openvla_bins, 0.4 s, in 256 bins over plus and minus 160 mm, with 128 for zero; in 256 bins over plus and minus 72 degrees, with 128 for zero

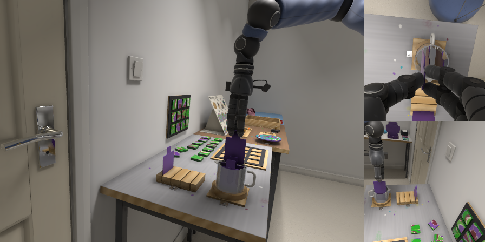R 179 28 701, -8 99 14, -37 10 -92, 0, tips 0 -11 176, 15 9 177, -15 9 178. Camera 359, 6 -98 -18

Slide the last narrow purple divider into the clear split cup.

127 164 135 127 128 129 0 128 128 128 128 128 128 128 128 128
